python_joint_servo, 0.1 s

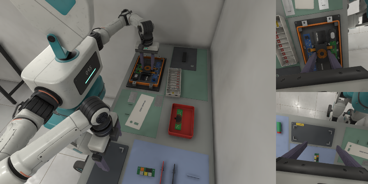R joints 133 62 -112 124 -64 94 -123, 343 -262 906, 0 0 -100, -3 100 0, 128. L joints 91 76 -76 128 -80 101 -35, 336 311 843, 0 -1 -100, -100 -3 0, 49. Torso joints 206. Base. Camera 545 -468 1519, -23 62 -75, 96 28 -6
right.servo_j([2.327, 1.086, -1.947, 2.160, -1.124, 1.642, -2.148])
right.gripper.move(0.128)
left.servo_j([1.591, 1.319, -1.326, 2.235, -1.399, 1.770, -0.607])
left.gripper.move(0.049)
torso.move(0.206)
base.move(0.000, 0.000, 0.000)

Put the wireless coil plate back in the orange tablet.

left.servo_j([1.589, 1.309, -1.330, 2.229, -1.401, 1.780, -0.604])
left.gripper.move(0.039)
